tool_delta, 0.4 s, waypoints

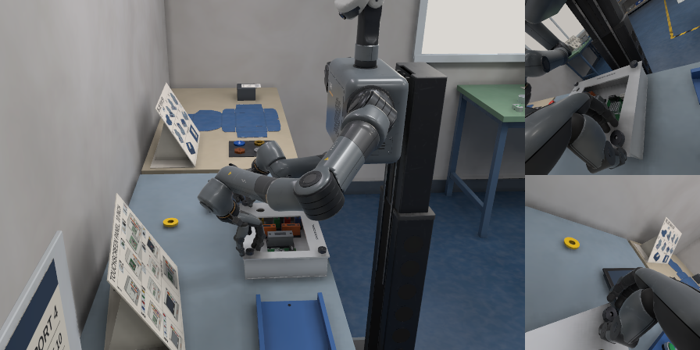R -55 833 1654, 0 100 0, -69 0 72, 36, tips 17 21 123, 26 73 124, 6 73 125, -13 40 66. L -33 832 1348, 1 100 -1, -73 0 -68, 37, tips 17 -20 123, 26 -73 125, 6 -73 125, -13 -40 66. Base. Camera 928, 0 41 91, 100 -1 0

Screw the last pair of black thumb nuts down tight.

R499499498500500396501t500499500i500500500m500500500r500500500 L501501500500500396499t500500500i500500500m500500500r500500501 B501500500
